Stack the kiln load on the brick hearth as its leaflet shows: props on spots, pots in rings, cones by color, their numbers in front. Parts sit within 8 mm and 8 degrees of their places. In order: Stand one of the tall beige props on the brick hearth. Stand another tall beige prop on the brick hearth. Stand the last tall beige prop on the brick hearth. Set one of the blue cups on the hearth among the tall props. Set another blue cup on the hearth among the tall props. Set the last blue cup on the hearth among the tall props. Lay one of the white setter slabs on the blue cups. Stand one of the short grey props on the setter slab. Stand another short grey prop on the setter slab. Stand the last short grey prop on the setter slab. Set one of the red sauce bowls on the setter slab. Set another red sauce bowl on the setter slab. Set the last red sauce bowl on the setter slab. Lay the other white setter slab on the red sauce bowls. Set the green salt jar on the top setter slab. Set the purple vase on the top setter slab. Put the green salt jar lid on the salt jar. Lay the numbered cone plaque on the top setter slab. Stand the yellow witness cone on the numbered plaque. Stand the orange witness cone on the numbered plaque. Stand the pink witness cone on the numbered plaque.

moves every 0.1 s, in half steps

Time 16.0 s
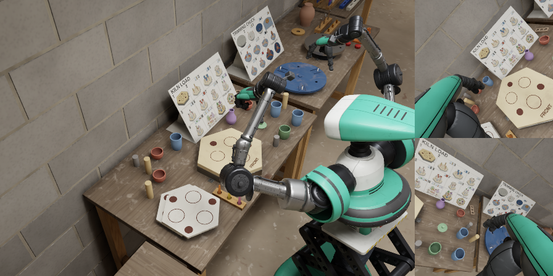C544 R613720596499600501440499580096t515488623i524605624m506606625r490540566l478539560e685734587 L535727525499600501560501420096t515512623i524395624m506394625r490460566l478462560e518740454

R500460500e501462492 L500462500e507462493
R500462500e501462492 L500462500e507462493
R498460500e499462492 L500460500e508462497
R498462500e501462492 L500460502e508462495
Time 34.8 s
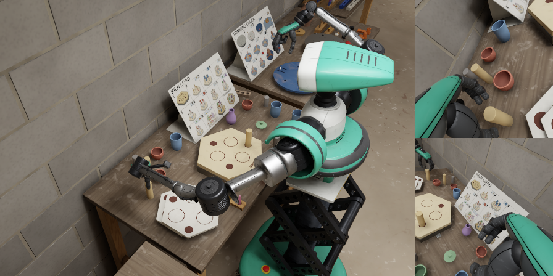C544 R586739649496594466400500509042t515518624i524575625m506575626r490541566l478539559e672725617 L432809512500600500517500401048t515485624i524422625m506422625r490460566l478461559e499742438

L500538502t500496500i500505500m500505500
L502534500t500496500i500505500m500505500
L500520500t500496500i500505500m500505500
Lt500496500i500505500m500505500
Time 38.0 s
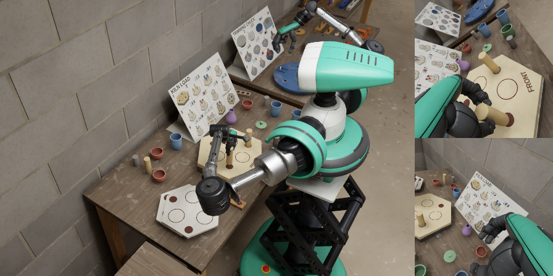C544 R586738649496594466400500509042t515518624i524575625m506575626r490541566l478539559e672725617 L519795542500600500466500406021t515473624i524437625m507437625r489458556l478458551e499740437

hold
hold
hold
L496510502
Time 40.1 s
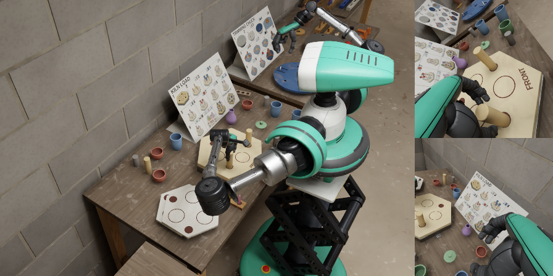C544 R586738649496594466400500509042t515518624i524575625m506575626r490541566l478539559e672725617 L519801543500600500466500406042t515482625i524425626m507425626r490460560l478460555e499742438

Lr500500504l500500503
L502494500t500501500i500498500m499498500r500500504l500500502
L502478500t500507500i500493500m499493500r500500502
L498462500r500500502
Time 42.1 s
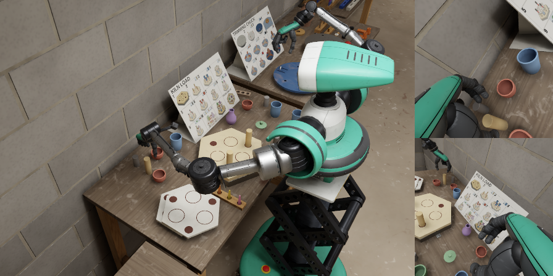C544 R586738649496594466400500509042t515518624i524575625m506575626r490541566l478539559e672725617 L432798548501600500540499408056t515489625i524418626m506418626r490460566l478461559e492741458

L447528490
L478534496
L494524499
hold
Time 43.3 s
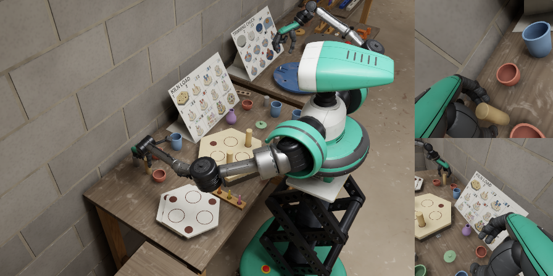C544 R586738649496594466400500509042t515518624i524575625m506575626r490541566l478539559e672725617 L427815547500600500542500409040t515482625i524427626m506428626r490460566l478461559e494749466

Lt500496500i500507500m500506500
Lt500495500i500507500m500506500
Lt500495500i500507500m500506500
Lt499495500i500507500m500506500
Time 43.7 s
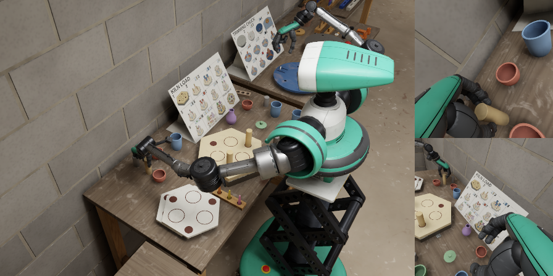C544 R586738649496594466400500509042t515518624i524575625m506575626r490541566l478539559e672725617 L427815547500600500542500409026t516477625i524436626m506435626r490460566l478461559e494749467

Lt499495499i500507499m501507499
Lt500494499i499507499m501507499
Li499503499m500503499r500500499
Lt501488498i499504499m499504498r500500497l501500498
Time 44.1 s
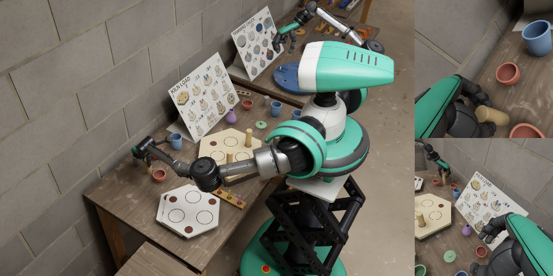C544 R586738649496594466400500509042t515518624i524575625m506575626r490541566l478539559e672725617 L427815547500600500542500409022t515476625i524439626m507439626r490460566l478461559e494749467

Lt502483496i499506498m499506497
L502496500r500500497l501499497
L504480502t502483495i498509497m500509496r500500497
L512460505t501483496r500500497l501500498
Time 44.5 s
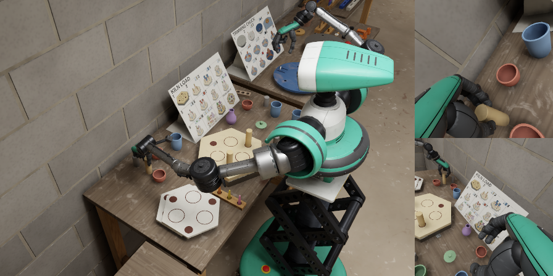C544 R586738649496594466400500509042t515518624i524575625m506575626r490541566l478539559e672725617 L427813547500600500542500409020t515474624i524439626m506438626r490460562l479460556e494749466

L540450517r500500497l500500498e493472468
L571450530e495468462
L596448542r500500497l500500498
L608444549
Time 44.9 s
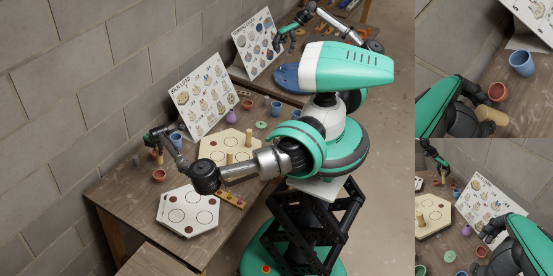C544 R586738649496594466400500509042t515518624i524575625m506575626r490541566l478539559e672725617 L443802554499600500542500409020t515474625i524439626m506439626r490460559l479460554e493743459

L617448552r500499497l500499498
L619452554
L621462554
L623474556r500499499l500499499e494492527
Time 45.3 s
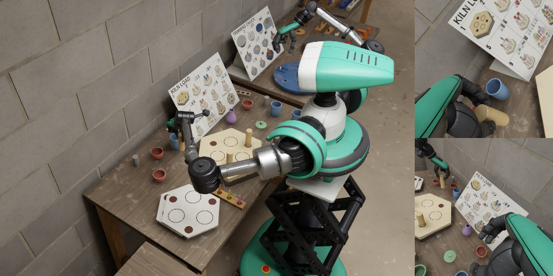C544 R586738649496594466400500509042t515518624i524575625m506575626r490541566l478539559e672725617 L465794564499600500542500409020t515474625i524439626m506439626r490459557l478459552e492740458

L623486556e495496539
L623492556500498500500e496504549
L619498552t502483496r499499499l500499499e499510556
L604504547500500498500e501512556
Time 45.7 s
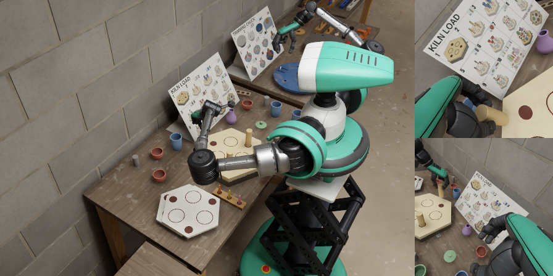C544 R586738649496594466400500509042t515518624i524575625m506575626r490541566l478539559e672725617 L494793577499600500542500409020t515474625i524439626m506439626r490458556l478458551e492741468

L571514532
L540526517
R500500498 L514520505
hold
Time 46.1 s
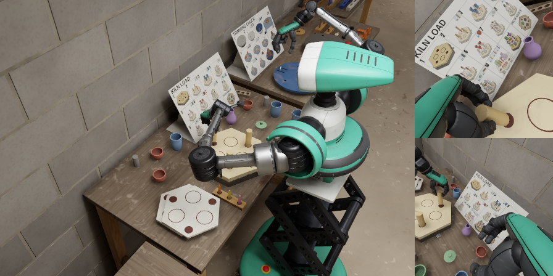C544 R586738649496594466400500509042t515518624i524575625m506575626r490541566l478539559e672725617 L502796580500600500542500409020t516474625i524439626m506439626r490458556l478458551e492744474

L500500500
hold
hold
L500510500
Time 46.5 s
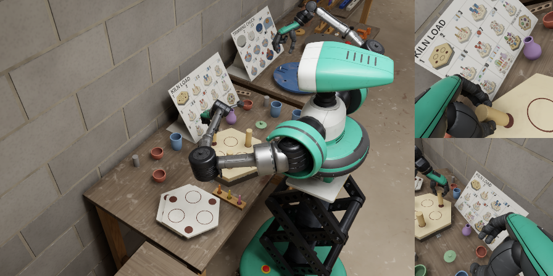C544 R586739649496594466400500509042t515518624i524575625m506575626r490541566l478539559e672725617 L502797580500600500542500409020t516474625i524439626m506439626r490458556l478458551e492744474

L502522500
L502526500
L502522500
L500512500
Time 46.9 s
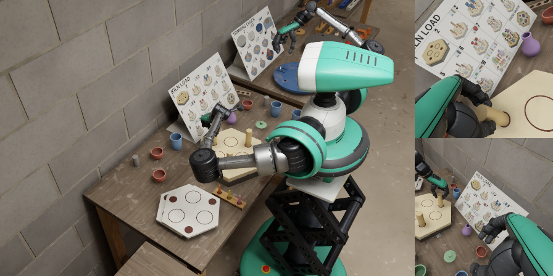C544 R586739649496594466400500509042t515518624i524575625m506575626r490541566l478539559e672725617 L502802580500600500542500409020t516474625i524439626m506439626r490458556l478458551e493746474

hold
hold
Lt501487497i499506498m500506498r500499500
Lt500496499i500502499m500502499
Lt500501500i500499500m500499500r500501500
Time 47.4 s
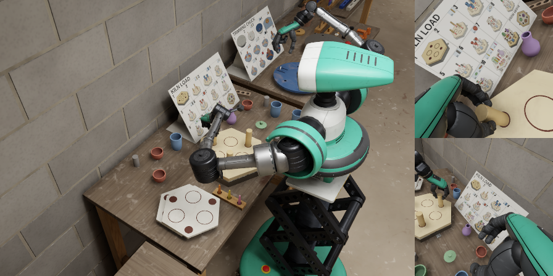C544 R586738649496594466400500509042t515518624i524575625m506575626r490541566l478539559e672725617 L502802580500600500542500409021t516475625i524439626m506438626r490457556l478458551e493746474

Lt500501500i500499500m500499500r500501500
L500498500t500502500i500498500m500498500
Lt500502500i500498500m500498500
Lt500505500i500493500m500493500r500500501l500501501
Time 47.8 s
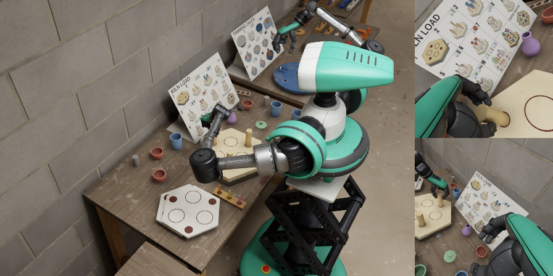C544 R586738649496594466400500509042t515518624i524575625m506575626r490541566l478539559e672725617 L502802580500600500542500409027t515477625i524436626m506435626r490458556l478458551e493746474

Lt500509500i499488500m500488500r500501504l501503503
Lt500506499m500490499l500501503
Lt500502499r500501507l501502505
Ll500500504
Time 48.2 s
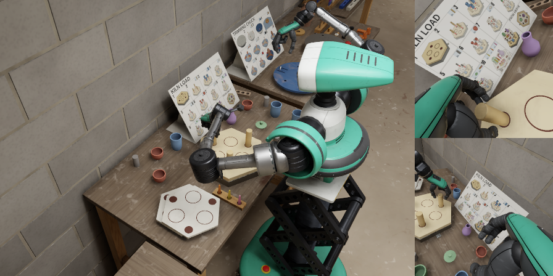C544 R586738649496594466400500509042t515518624i524575625m506575626r490541566l478539559e672725617 L502802580500600500542500409043t515483624i523425626m506425625r490460562l478460555e493746474

L500496500t499500500i500498499m500498500l501500502
L500480500t500506500i500493499m500492500r500500502l500500502
L500464498t500512501i500487500m500487500r500500502
L494456497t500516500i500483500m500483500r500500502
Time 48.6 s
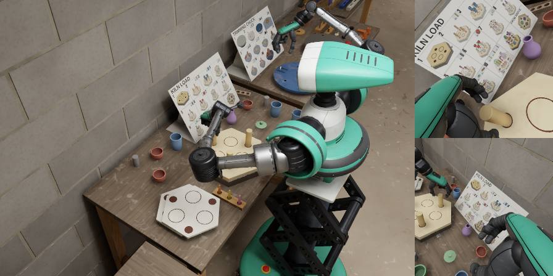C544 R586738649496594466400500509042t515518624i524575625m506575626r490541566l478539559e672725617 L502797580500600500542500409060t515490625i524415625m507415625r490460565l478460558e493745474

L483464491t500514500i500486500m500486500l501500501
L461492485l501500501
L439516485e498494478
L409530498e499498492
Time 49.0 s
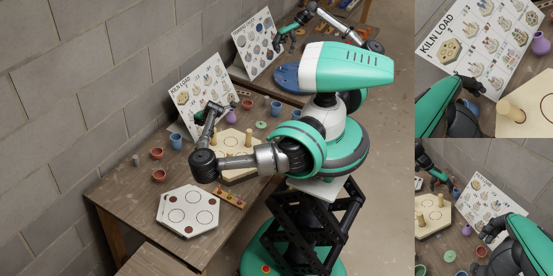C544 R586738649496594466400500509042t515518624i524575625m506575626r490541566l478539559e672725617 L492796578500600500542500409083t515502624i524404625m507404625r490460566l479460559e492743471

L389530515e501502514
L380528530e503506536
L381522536e506506552
L393518535e509506559
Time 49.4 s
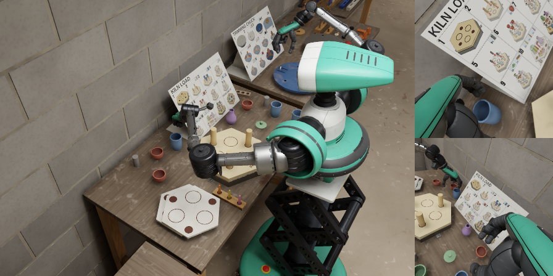C544 R586739649496594466400500509042t515518624i524575625m506575626r490541566l478539559e672725617 L470801583501600500542499409083t515502624i524404625m507404625r490460566l479460559e493743477

L414520531
L447530518
L477536508
L494524502
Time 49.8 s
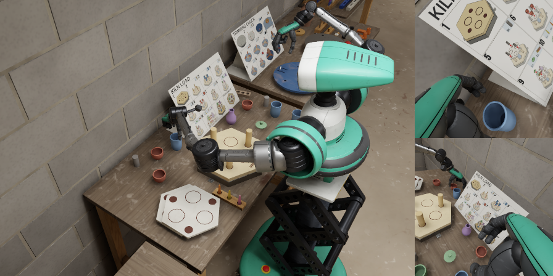C544 R586739649496594466400500509042t515518624i524575625m506575626r490541566l478539559e672725617 L457808587501600500542500409083t515502624i524404625m507404625r490460566l479460559e495746486

hold
L500500500
hold
L500504500t500496500i500504500m500503500
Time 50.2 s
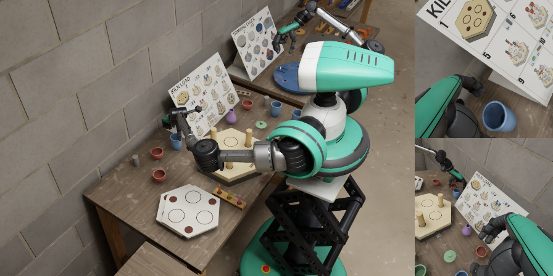C544 R586738649496594466400500509042t515518624i524575625m506575626r490540566l478539559e672725617 L457808588500600500542500409083t515502624i524404625m507404625r490460566l479460559e495747486

L502518500t500494500i500506500m500505500
L500532500t500494500i500506500
L500538500t500494500i500506500m500505500
L500536500t500494500i500506500m500505500
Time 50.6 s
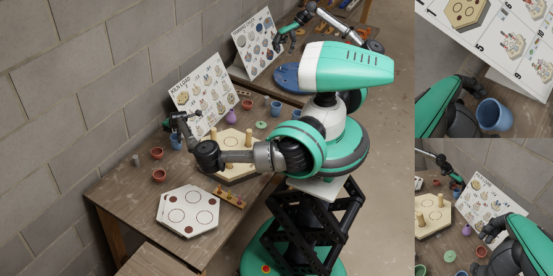C544 R586738649496594466400500509042t515518624i524575625m506575626r490541566l478539559e672725617 L457815588500600500542500409069t515495624i523412625m506410625r490460566l479460559e496749487

L500536500t500495500i500506500m500505500
L500532500t500495500i500506500m500505500
L500518500t500495500i500506500m500505500
Lt500495500i500505500m500505500
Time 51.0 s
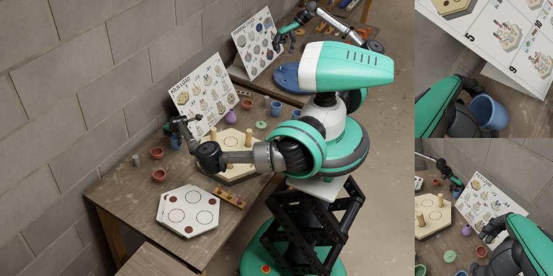C544 R586739649496594466400500509042t515518624i524575625m506575626r490541566l478539559e672725617 L457820588500600500542500409056t515489624i523419625m506416625r490460566l479460559e498752489

Lt500496500i500505500m500505500
Lt500496500i500505500m500505500
Lt500496500i500499500m500505500
Lt500501500i500499500m500505500
Lt500499500i500501500m500501500
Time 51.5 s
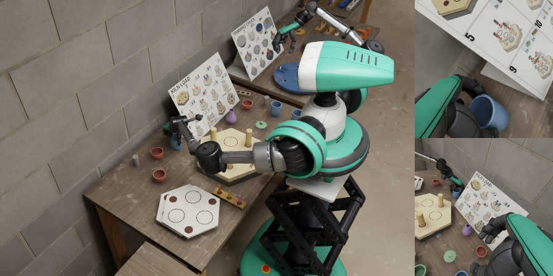C544 R586738649496594466400500509042t515518624i524575625m506575626r490541566l478539559e672725617 L457820588500600500542500409051t515487624i524421625m506421626r490460566l479460559e498752489

Lt500494500i500505500m500503499r500500499
Lt500487499i500507500m500505499r500500497l500500497
Lt501484498i499507499m500506498
Lm500506498r500500497
Lt501485498i499508499m500508499r500500497l501499498
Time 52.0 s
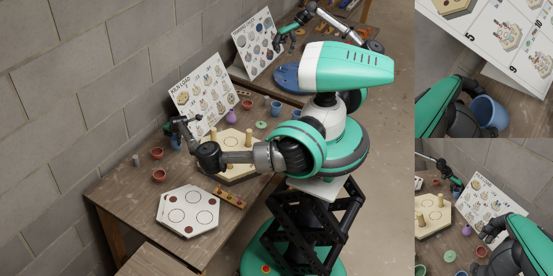C544 R586738649496594466400500509042t515518624i524575625m506575626r490541566l478539559e672725617 L457820588500600500542500409047t515485624i524423625m506422625r490460563l479460556e498752489

L500494500m500508499l501499498
L502474500r500500497l501499498
L506450498
L523428486500496500500i499508499r500499497l500500498e479464462
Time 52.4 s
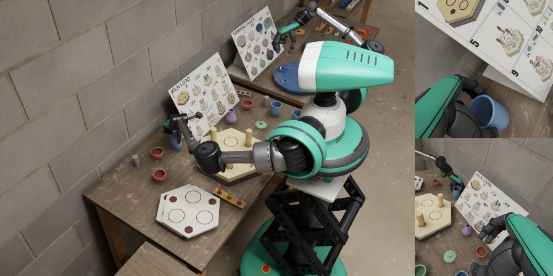C544 R586739649496594466400500509042t515518624i524575625m506575626r490541566l478539559e672725617 L458815588500600500542500409047t515485624i524423626m506422626r490460560l479459554e497750487

L544418472500490500500e475458442
L573424456500486500500e478464428
L594436444498484500500r500499498l500499498e486474423
L603444437498484500500e492478428
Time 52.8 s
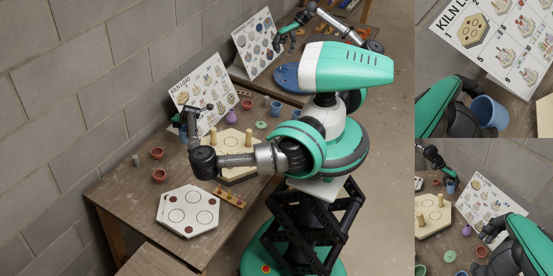C544 R586739649496594466400500509042t515518624i524575625m506575626r490541566l478539559e672725617 L471800579499600500550501413047t515485624i524423626m506422626r490459558l479459552e492743473

L605448437500484498500e497482438
L609460437500484498500r499499499e500488448
L609480439498484498500e503498462
L598508448498486498500e504508478
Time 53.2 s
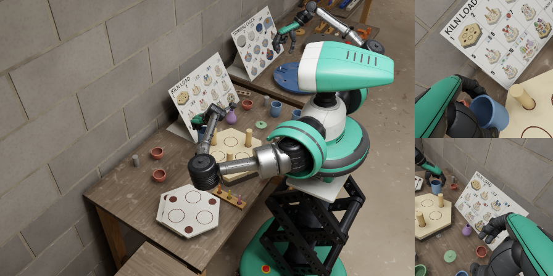C544 R586738649496594466400500509042t515518624i524575625m506575626r490541566l478539559e672725617 L494792566499600501560501420047t515485624i524423626m506422626r490458556l478458551e492741461

L581534459498490498500e505518488
L556550471498494498500e506524496
L531546485
L514528495498500498500
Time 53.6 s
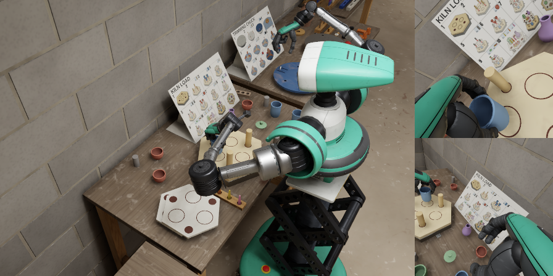C544 R586738649496594466400500509042t515518624i524575625m506575626r490541566l478539559e672725617 L506800560500600500564501423047t515485624i524423626m506422626r490458556l478458551e493745459

L504510498
hold
hold
L500510502
